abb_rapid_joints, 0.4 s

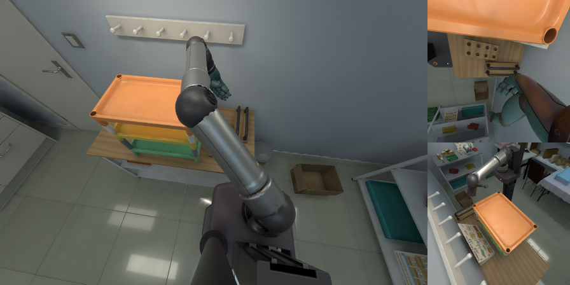R joints -53 57 -51 57 12 89 -39, 546 178 458, -35 -82 -45, 48 25 -84, 50, tips 15 14 124, 20 79 125, 4 79 126, -12 80 121, -27 82 109. Torso joints 871. Base. Camera 8 165 959, 48 7 -88, 14 -99 0
MoveAbsJ [-53.4,56.7,-51.4,56.5,11.7,88.8,-39.3], vmax, fine, tool0;
g_MoveTo 49.9;
Set_thumb [14.9,14.2,124.2];
Set_index [20.5,79.1,125.3];
Set_middle [4.4,79.0,125.6];
Set_ring [-12.5,79.8,121.3];
Set_little [-27.2,81.7,109.4];
Set_torso [871.4];
Set_base [0.0,0.0,0.0];

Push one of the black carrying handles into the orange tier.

MoveAbsJ [-45.2,64.7,-56.6,48.8,17.3,86.8,-10.4], vmax, fine, tool0;
g_MoveTo 50.0;
Set_thumb [15.0,13.6,123.5];
Set_index [20.5,78.9,125.2];
Set_middle [4.4,79.8,124.9];
Set_ring [-12.7,80.1,121.4];
Set_little [-27.2,80.9,109.5];
Set_base [-0.1,0.1,0.0];
